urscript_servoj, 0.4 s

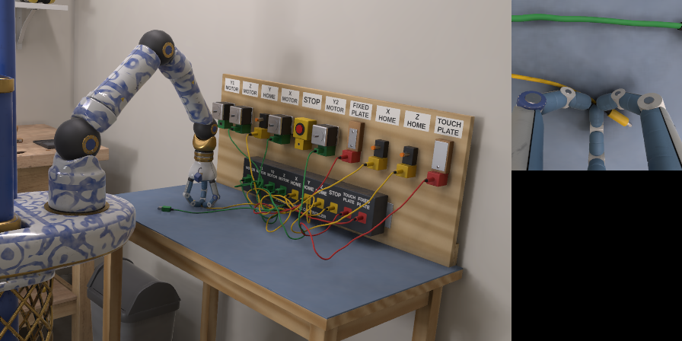R joints -8 41 3 102 -3 37 -90, 523 86 0, 0 0 -100, -23 97 0, 6, tips 0 -16 131, 8 4 133, -6 3 133. Torso joints 577. Base. Camera -685 -1463 582, 66 72 -23, 74 -66 7
servoj([-0.1449, 0.7168, 0.0520, 1.7807, -0.0572, 0.6493, -1.5744])
rq_move(245)
set_thumb([0.000, -0.016, 0.131])
set_index([0.008, 0.004, 0.133])
set_middle([-0.006, 0.003, 0.133])
set_torso([0.577])
set_base([0.000, 0.000, 0.0000])

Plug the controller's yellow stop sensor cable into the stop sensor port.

servoj([-0.1408, 0.7090, 0.0556, 1.7815, -0.0553, 0.6580, -1.5776])
rq_move(255)
set_thumb([0.000, -0.011, 0.129])
set_index([-0.002, -0.002, 0.126])
set_middle([0.003, -0.002, 0.126])
set_base([0.000, 0.000, 0.0001])
